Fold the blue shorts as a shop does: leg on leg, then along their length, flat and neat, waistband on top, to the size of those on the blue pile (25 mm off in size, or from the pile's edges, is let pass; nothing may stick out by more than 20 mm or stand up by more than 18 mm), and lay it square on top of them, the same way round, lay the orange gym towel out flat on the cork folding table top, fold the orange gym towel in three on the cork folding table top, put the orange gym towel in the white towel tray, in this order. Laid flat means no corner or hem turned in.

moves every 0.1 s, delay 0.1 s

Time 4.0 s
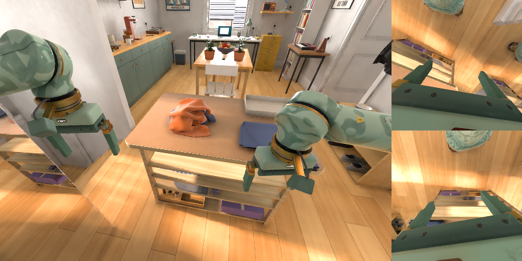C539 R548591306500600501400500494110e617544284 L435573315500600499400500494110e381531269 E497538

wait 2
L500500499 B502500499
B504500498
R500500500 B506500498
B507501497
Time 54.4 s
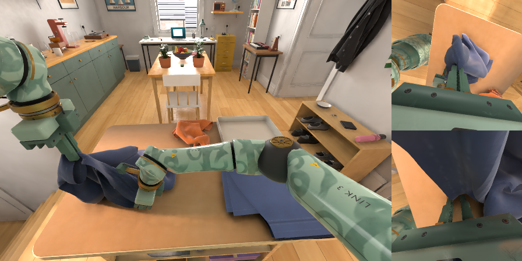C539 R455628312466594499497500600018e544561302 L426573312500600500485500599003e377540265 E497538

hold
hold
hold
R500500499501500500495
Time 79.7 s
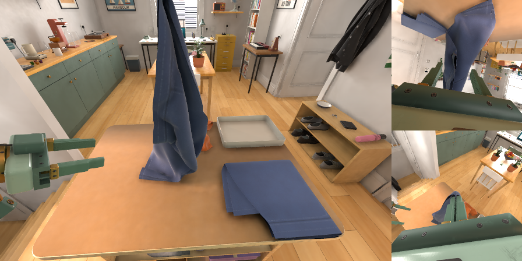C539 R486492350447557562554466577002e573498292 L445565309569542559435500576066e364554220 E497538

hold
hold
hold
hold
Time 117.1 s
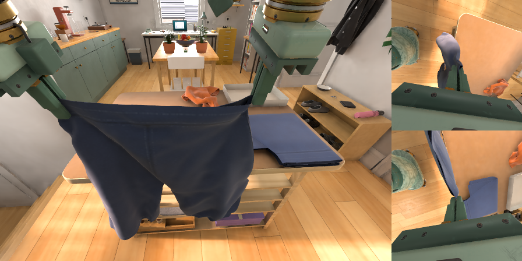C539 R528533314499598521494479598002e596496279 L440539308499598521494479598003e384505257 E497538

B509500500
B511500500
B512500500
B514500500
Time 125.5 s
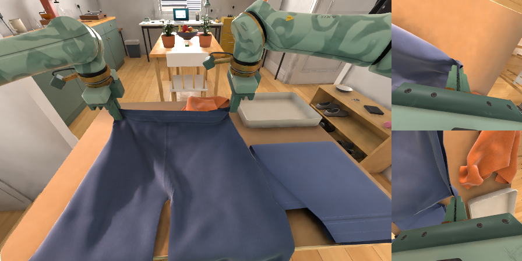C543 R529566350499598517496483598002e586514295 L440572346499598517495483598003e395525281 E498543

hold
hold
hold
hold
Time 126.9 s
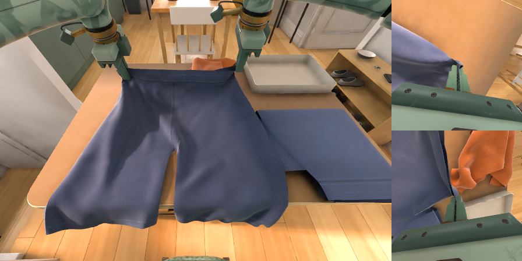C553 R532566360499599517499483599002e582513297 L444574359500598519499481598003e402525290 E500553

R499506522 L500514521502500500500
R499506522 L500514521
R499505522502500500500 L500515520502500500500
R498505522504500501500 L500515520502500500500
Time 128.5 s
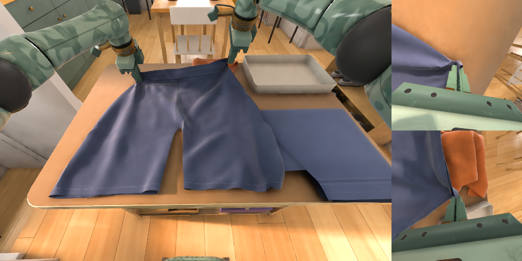C553 R530572383495596527500473596002e563523302 L444590380500597524499476597003e419537298 E500553

R498498500505500501500 L499499500501500500500
R497496501508500502500 L499499501
R496495502510500502500 L499499501501500500500
R495496502511500502500 L499499501502500500500
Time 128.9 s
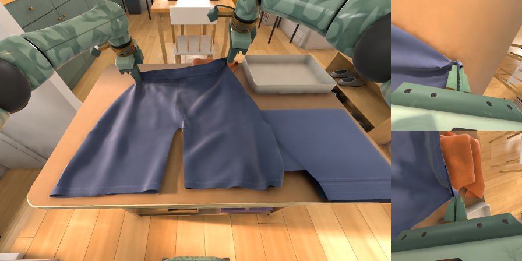C553 R529571384493593535500465594002e568522302 L443590380500597525499475597003e419537298 E500553

R495495502511499503500 L499499502
R494494502511499503500 L499499502501500500500
R495496501510500503500 L500499501501500500500
R496497500507500502500
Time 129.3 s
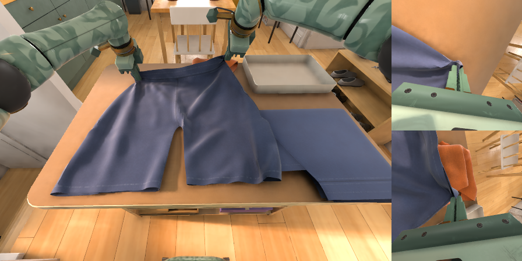C553 R526569385489586550502450587002e577522300 L443590381500596527499473596003e419537298 E500553

R498497500504500501500 L499499500501500500500
R500498501502500501500
R500499500
hold
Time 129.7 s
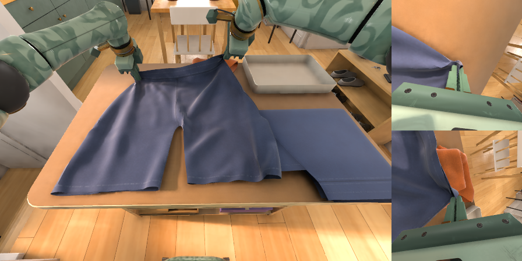C553 R526568385488583554503446584002e580523300 L443590381500596527499473596003e418537298 E500553

hold
hold
L500499502501500500510
L500499504502500500515
L500499504
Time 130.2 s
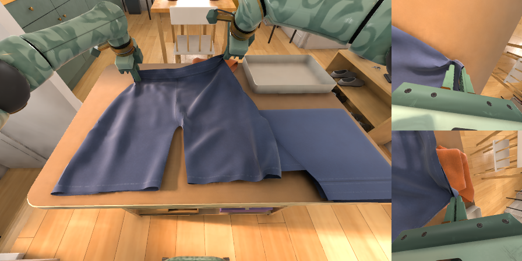C553 R526568385488583554503446584002e580523300 L443590382499596528499472596018e419537298 E500553

L500499504501500500509
L500499504502500500500
L500499504
hold
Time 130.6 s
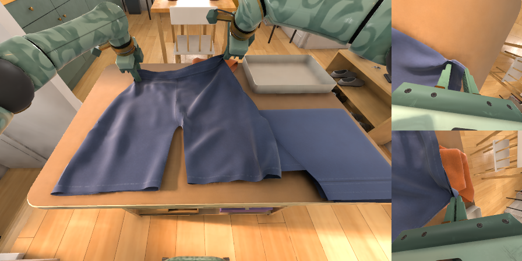C553 R526568385488583554503446584002e580523300 L442590384500595530499470595027e420537298 E500553

hold
L500499500501500500500
hold
L500499499
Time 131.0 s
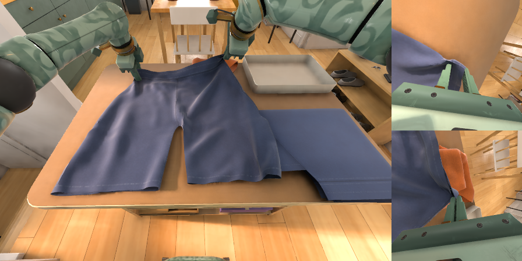C553 R526568385488583554503446584002e580523300 L442590385499595531499469595027e421537299 E500553

hold
L500499500
L500498505503500500500
L500497510506500500500
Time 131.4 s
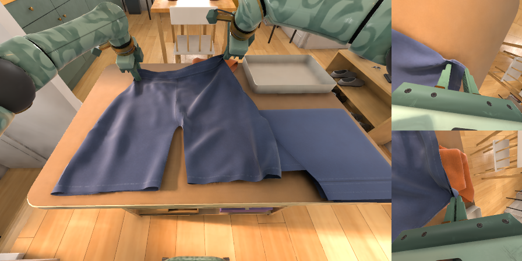C553 R526568385488583554503446584002e580523300 L442590385500595532499468595027e420537299 E500553

L499495513509500500500
L499492515512500500503e491497498
L499486509509499499500
L499479501504497498500
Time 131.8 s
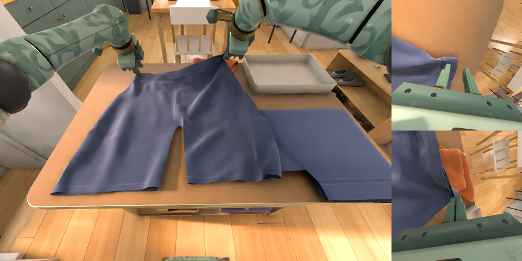C553 R526568385488583554503446584002e580523300 L442587391499590544499456590030e419537298 E500553

L500471495500496498500
L500467491498495498504
L500472489497493497500
L500480488496491497503
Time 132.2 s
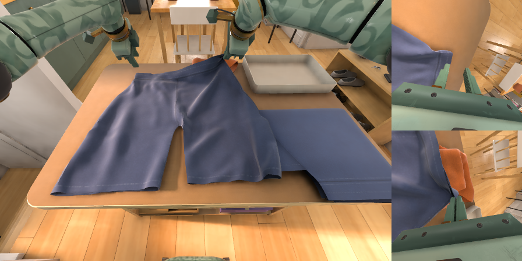C553 R526568385487583554503446584002e580523300 L442575389499590544491456589034e416531297 E500553

L501484485495490497500
L501485483495490496500
L501487479494489496500
L502487476494489496505
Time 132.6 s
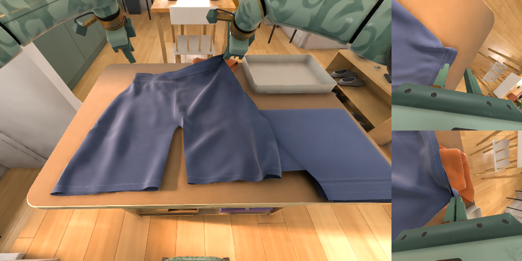C553 R526568385487583554503446584002e580523300 L442568382498592538475463589037e414527296 E500553

L503488474494489497500e490486493
L503489472494489497500e489485492
L504491468494489496500
L504492466494488496505
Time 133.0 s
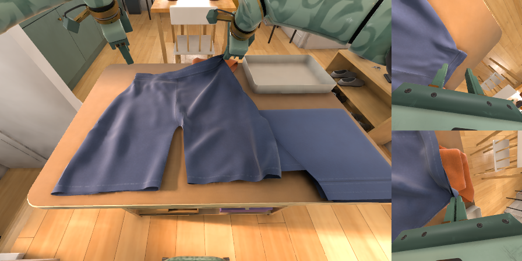C553 R526568385487583554503446584002e580523300 L444564371497595530458471586042e409521293 E500553

L505493463494488496500
L506495461494489496500
L506496462494490496500
L505498466494491497500
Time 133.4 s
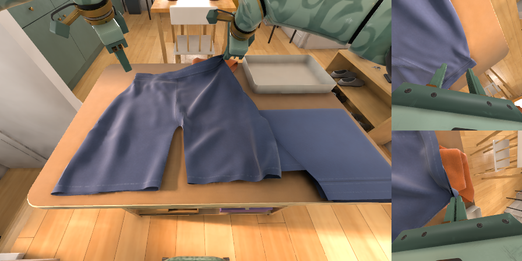C553 R526568385487583554503446584002e580523300 L447561355499597523442481579047e402517288 E500553

L504499474496494498500
L503500482497496499503
L502500490498498499500
hold
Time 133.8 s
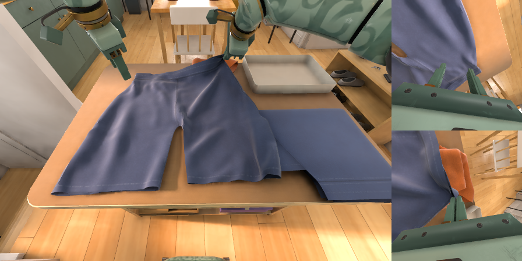C553 R526568385487583554503446584002e580523300 L448561345499598518435486575050e398514285 E500553

hold
hold
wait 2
R500500500
Re499500499 L500500500e501496499
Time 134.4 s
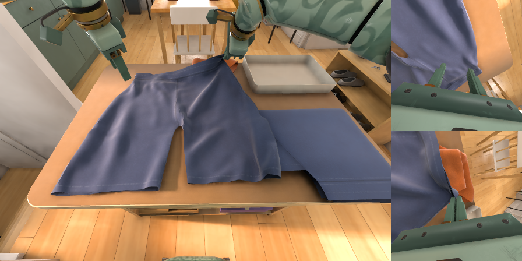C553 R526568385488583554503446584002e580523300 L448561345500598517435487575050e398514285 E500553

R500500500e497498498 Le502494499
R500500499e496496497 Le502494498
Re495495496 L500501499e502494498
Re494494495 Le503492497
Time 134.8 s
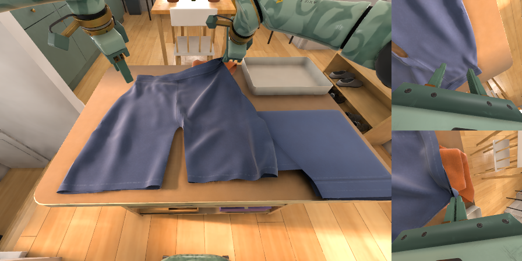C553 R526573387488583554503446584002e579526301 L448565347500598517435487575050e398516286 E500553

Re493493495 Le503491497
Re492493495 L500499499e503491497
R500500499e492493494 Le503491497
R500498499e492493494 Le503491497
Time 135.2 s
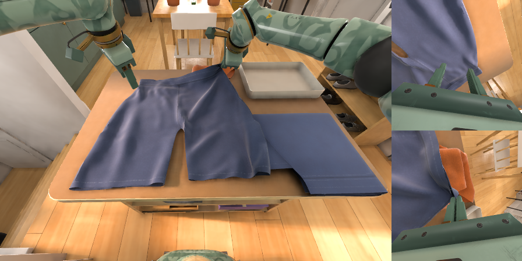C553 R526581392488583554503446584002e576532304 L448574352500599517435487575050e400520289 E500553

Re493494495 L500499499e503492497
Re493494496 Le502493498
R500499500e495495497 Le502495498
R500498500e497498498 L500498499
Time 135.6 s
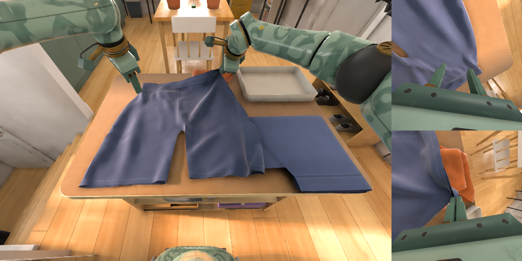C553 R526588395488583554503446584002e572536305 L448581356500598517435487575050e401524292 E500553

hold
hold
hold
hold
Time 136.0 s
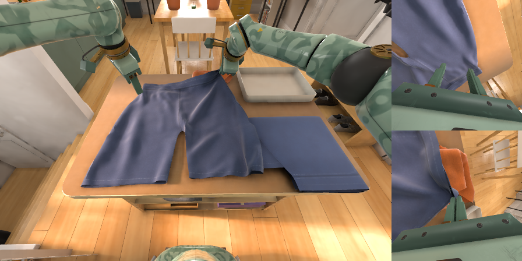C553 R526589396487583554503446584002e571536305 L448582356500598517435487575050e401524292 E500553

hold
L506499494500498500500
L514499488499496499500
L522499480499493499500
L529499474499491499500
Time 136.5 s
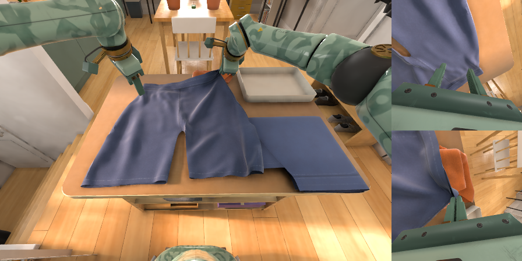C553 R526589396488583554503446584002e571536305 L451582354500599517433487573050e402523292 E500553

L534499471498489498500
L536499470497488498500
L536499471498489498500
L536500471498489498500
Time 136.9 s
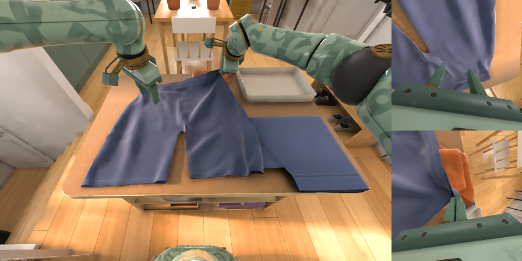C553 R526589396488583554503446584002e571536305 L465581342499599514422490561050e407519294 E500553

L536500472498489498500
L537499473497489498500
L537499473497489498500
L537500474498489498500
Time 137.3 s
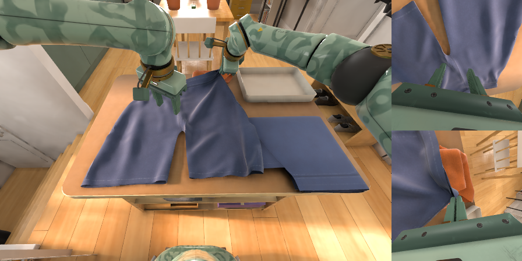C553 R526589396488583554503446584002e571536305 L482581330499599512412494547050e417514297 E500553

L537500475498489498500
L538500476498490498500
L538502476498491498500
L538504477497492497500
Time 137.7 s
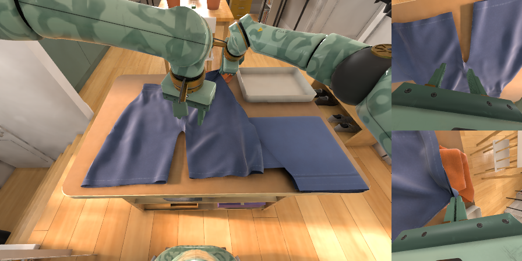C553 R526589396488583554503446584002e571536305 L498582320500600509405497532050e430509299 E500553

L538508477497492497500
L539511478497492497503
L539513479498492497500
L539514480498492497500
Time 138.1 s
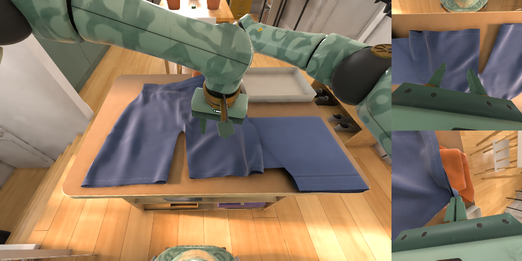C553 R526589396488583554503446584002e571536305 L515585310502600505402501520053e445509299 E500553

L539516481498492496500
L540517481498492496500
L537516483498493497500
L532515486498494498500
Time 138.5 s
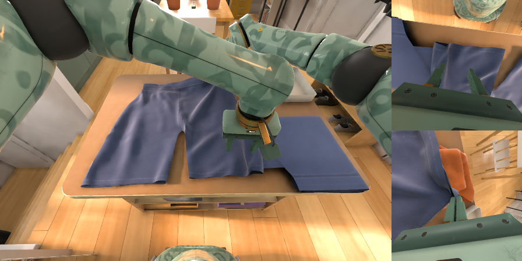C553 R526589396488583554503446584002e571536305 L533592302506600502400506507053e461514298 E500553

L523511490499495498500
L515507494499497498500
L507503497
hold
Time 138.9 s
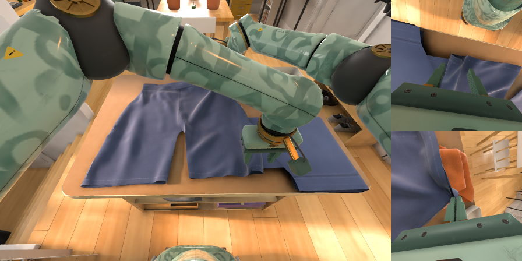C553 R526589396488583554503446584002e571536305 L544597298508600500400508499053e471518296 E500553

hold
hold
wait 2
L499500500
hold
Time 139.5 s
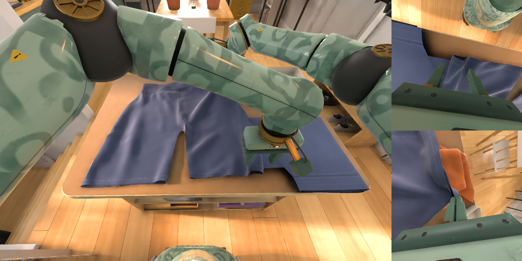C553 R526589396487583554503446584002e571536305 L544598298509600500400509499053e471519296 E500553

hold
hold
L501502499500500501503
L502504499500500502506
L504507499500500503500
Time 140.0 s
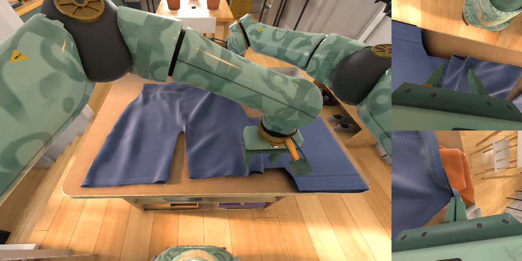C553 R526589396488583554503446584002e571536305 L544598298508600500400508499056e472519296 E500553

L504509498501500504500e511511497
L503512498501500505500e511515497
L502512499500500504500e510516498
L501511499500500502500e506512499
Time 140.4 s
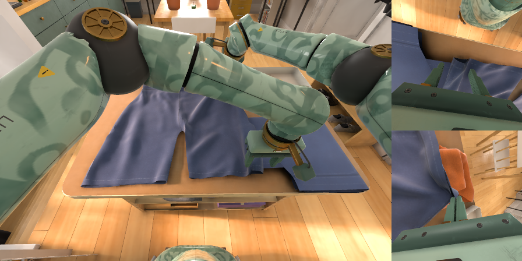C553 R526589396488583554503446584002e571536305 L546603298502600500400502499059e476524295 E500553

L501510500500500501503e502512500
L501508500e500512501
L501505499e499508501
Le499505501
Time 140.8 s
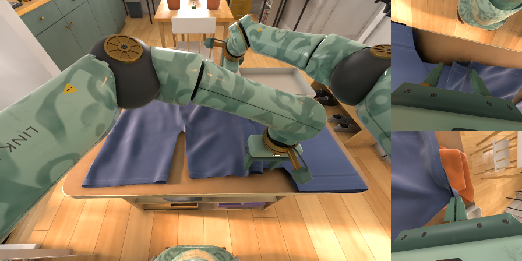C553 R526589396487583554503446584002e571536305 L546607298500600500400500499062e478529295 E500553

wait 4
L500503500
L500504500
L500505500
Le500507500
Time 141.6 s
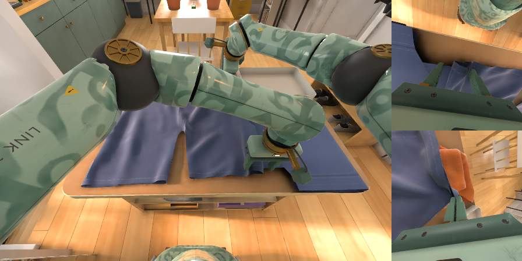C553 R526589396488583554503446584002e571536305 L546607298501600500400501499062e477530295 E500553

L500505500
hold
hold
hold
L499503500500500501497
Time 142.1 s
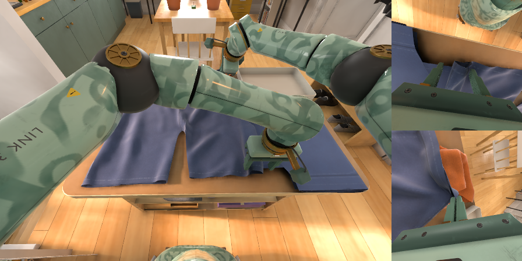C553 R526589396488583554503446584002e571537305 L546608298501600500400501499062e477532296 E500553

L499502500500500501493
L499501500
L498500499
hold
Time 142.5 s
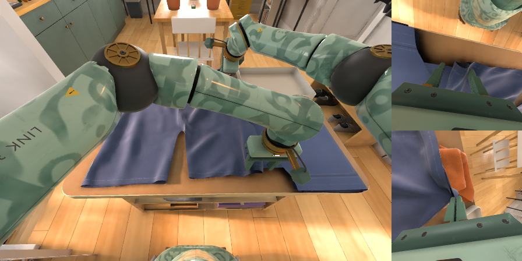C553 R526589396487583554503446584002e571536305 L546607298501600500400501499055e477532296 E500553

L498500500
hold
hold
L499500500501500501491
hold
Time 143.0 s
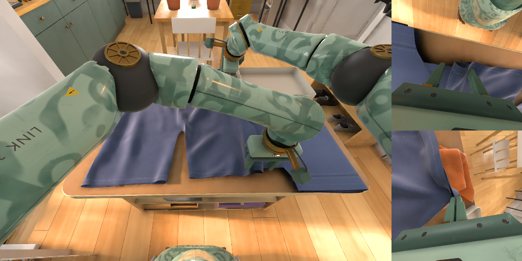C553 R526589396487583554503446584002e571536305 L546607298501600500400501499055e477532296 E500553

L498501499
hold
L499501499500500501490
hold
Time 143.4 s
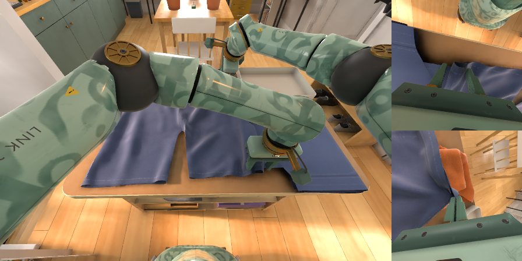C553 R526589396488583554503446584002e571536305 L546607298500600500400500499038e477531295 E500553

L499501500500500500500
hold
L499501500500500500490
hold
